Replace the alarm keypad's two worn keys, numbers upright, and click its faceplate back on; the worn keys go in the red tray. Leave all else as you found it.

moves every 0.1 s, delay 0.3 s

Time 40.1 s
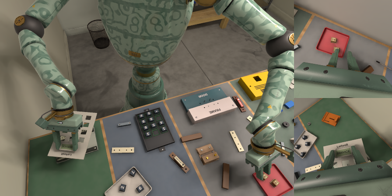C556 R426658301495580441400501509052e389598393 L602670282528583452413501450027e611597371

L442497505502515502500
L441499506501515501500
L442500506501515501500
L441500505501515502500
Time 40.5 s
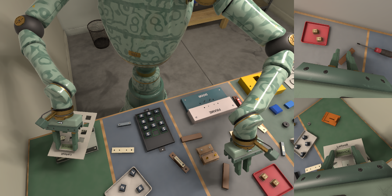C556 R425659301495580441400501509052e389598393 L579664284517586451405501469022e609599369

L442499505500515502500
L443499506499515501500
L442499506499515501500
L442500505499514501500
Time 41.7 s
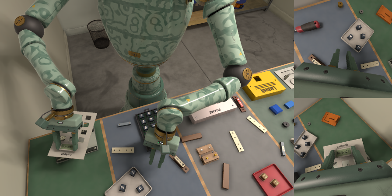C556 R425659301495580441400501509052e389598393 L502666289480584450406499535022e575619355

hold
L499500501
hold
hold
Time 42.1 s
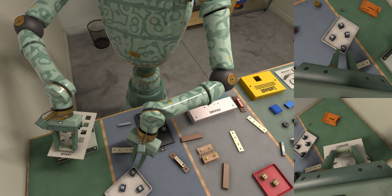C556 R425658301495580441400501509052e389598393 L487671290473582450412500547022e566622354

L499503497499499500500
L497506493499498501500
L494511489499498501500
L493514486499497501500
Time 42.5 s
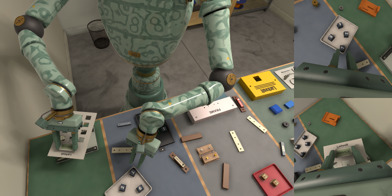C556 R425659301495580441400501509052e389598393 L487671290473582450412500547022e565622354

L495515490
L497513494
L499509498500499500500
L500505500
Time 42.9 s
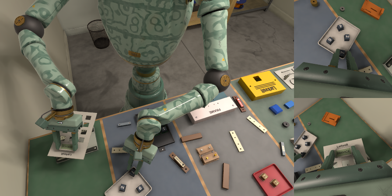C556 R425659301495580441400501509052e389598393 L484676285473581448410499544022e560623354

hold
L501501501
L500500501500500500487
hold
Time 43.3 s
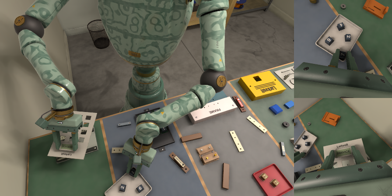C556 R425658301495580441400501509052e389598393 L484680284474581447410499543022e557624354

hold
hold
hold
L501500500500500500504
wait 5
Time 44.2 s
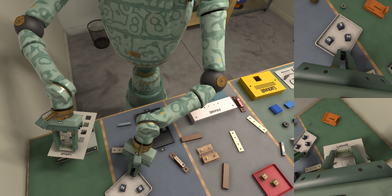C556 R425658301495580441400501509052e389598393 L484680284474581447410499543015e558624354

L500495501
L501488503499501500500
L504479511500504500500
L509474521501508499500
L515473532502512498500
L518477541502515498500
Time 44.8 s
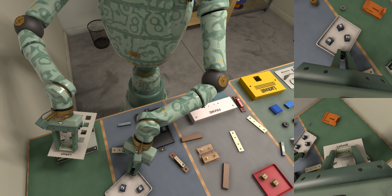C556 R425659301495580441400501509052e389598393 L484677285473581447410499545015e559624354

L520483547502517499500
L521489549502518499500e543489513
L522494550501519500500
L522498550501519500500
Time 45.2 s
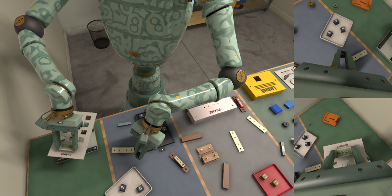C556 R425659301495580441400501509052e389598393 L491666300466582454420501560015e573620355

L522502550500519501500
L521505550500519501500
L520509549500519502500
L519513545499517502500
